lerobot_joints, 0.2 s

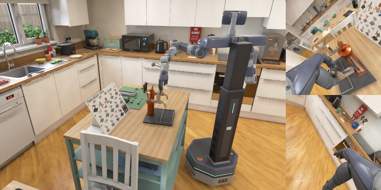R joints 95 24 -44 122 46 -105 -24, 330 -405 256, 0 0 -100, 100 0 0, 96, tips 15 -12 123, 21 106 124, 4 106 125, -13 107 122, -28 104 102. L joints 36 93 105 105 -103 -40 23, 1 598 247, 1 -1 -100, 91 -41 1, 26, tips 15 -24 124, 24 -64 125, 7 -65 125, -10 -42 57, -22 -41 51. Torso joints 691. Base. Camera -1457 1060 877, 89 -18 -42, -21 -98 0
{"right_j1.pos": 95.4, "right_j2.pos": 23.7, "right_j3.pos": -43.9, "right_j4.pos": 122.3, "right_j5.pos": 45.6, "right_j6.pos": -104.8, "right_j7.pos": -24.2, "right_grip.pos": 100, "right_thumb_x.pos": 15.0, "right_thumb_y.pos": -12.0, "right_thumb_z.pos": 123.1, "right_index_x.pos": 21.1, "right_index_y.pos": 105.6, "right_index_z.pos": 124.2, "right_middle_x.pos": 4.0, "right_middle_y.pos": 106.3, "right_middle_z.pos": 125.3, "right_ring_x.pos": -12.5, "right_ring_y.pos": 106.7, "right_ring_z.pos": 121.6, "right_little_x.pos": -28.1, "right_little_y.pos": 104.4, "right_little_z.pos": 102.2, "left_j1.pos": 36.2, "left_j2.pos": 93.2, "left_j3.pos": 104.6, "left_j4.pos": 104.9, "left_j5.pos": -103.2, "left_j6.pos": -40.5, "left_j7.pos": 22.9, "left_grip.pos": 27, "left_thumb_x.pos": 15.2, "left_thumb_y.pos": -23.6, "left_thumb_z.pos": 124.2, "left_index_x.pos": 24.0, "left_index_y.pos": -64.0, "left_index_z.pos": 125.3, "left_middle_x.pos": 6.7, "left_middle_y.pos": -65.2, "left_middle_z.pos": 125.3, "left_ring_x.pos": -9.7, "left_ring_y.pos": -41.6, "left_ring_z.pos": 56.7, "left_little_x.pos": -21.8, "left_little_y.pos": -41.5, "left_little_z.pos": 51.2, "t1.pos": 690.8, "forward.pos": 0.0, "left.pos": 0.0, "turn_left.pos": 0.0}

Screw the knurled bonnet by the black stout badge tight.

{"right_j1.pos": 95.2, "right_j2.pos": 24.1, "right_j3.pos": -43.8, "right_j4.pos": 122.4, "right_j5.pos": 45.8, "right_j6.pos": -105.0, "right_j7.pos": -23.7, "right_grip.pos": 100, "right_thumb_x.pos": 14.9, "right_thumb_y.pos": -12.0, "right_thumb_z.pos": 123.1, "right_index_x.pos": 21.1, "right_index_y.pos": 105.6, "right_index_z.pos": 124.3, "right_middle_x.pos": 3.9, "right_middle_y.pos": 106.3, "right_middle_z.pos": 125.3, "right_ring_x.pos": -12.6, "right_ring_y.pos": 106.7, "right_ring_z.pos": 121.6, "right_little_x.pos": -28.2, "right_little_y.pos": 104.3, "right_little_z.pos": 102.2, "left_j1.pos": 38.3, "left_j2.pos": 99.0, "left_j3.pos": 109.1, "left_j4.pos": 110.0, "left_j5.pos": -87.4, "left_j6.pos": -32.9, "left_j7.pos": -7.8, "left_grip.pos": 12, "left_thumb_x.pos": 15.5, "left_thumb_y.pos": -43.0, "left_thumb_z.pos": 119.1, "left_index_x.pos": 21.8, "left_index_y.pos": -54.0, "left_index_z.pos": 122.4, "left_middle_x.pos": 6.1, "left_middle_y.pos": -54.9, "left_middle_z.pos": 121.3, "left_ring_x.pos": -9.8, "left_ring_y.pos": -42.1, "left_ring_z.pos": 56.2, "left_little_x.pos": -21.7, "left_little_y.pos": -41.9, "left_little_z.pos": 50.7, "t1.pos": 688.7, "forward.pos": 0.2, "left.pos": -0.2, "turn_left.pos": 0.0}
